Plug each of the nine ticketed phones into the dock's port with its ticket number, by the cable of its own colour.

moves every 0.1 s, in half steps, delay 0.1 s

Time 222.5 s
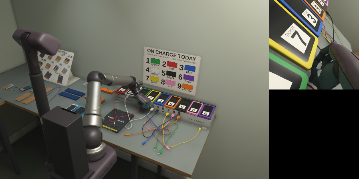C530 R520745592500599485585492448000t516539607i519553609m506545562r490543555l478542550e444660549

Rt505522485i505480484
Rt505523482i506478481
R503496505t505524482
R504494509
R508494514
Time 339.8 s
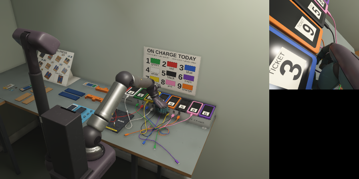C530 R547745579493599489582499442008t518530607i518562608m506543574r490540566l478539559e487652531

R501482496518484491500
R500460488523484488500t500502500e483442450
R501434474518498491500
R503432452509520494500t499501500
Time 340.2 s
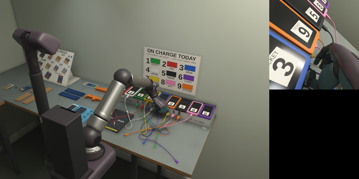C530 R548740578499600498585500448006t518532607i518562608m506543574r490540566l479539560e484644525

R505452428505544497500
R507478406502562500500
R510492390500570500500
R511496384500574500500
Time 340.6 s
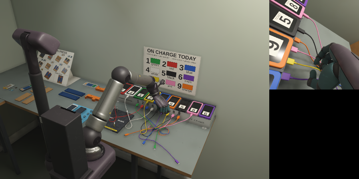C530 R549734567500600500569500428006t517532607i518562608m506543574r490540566l479539560e483640521

R509498382500574500500
R510498380500574502500e523496474
R510500380500572502500e528498470
R512500380500572502500
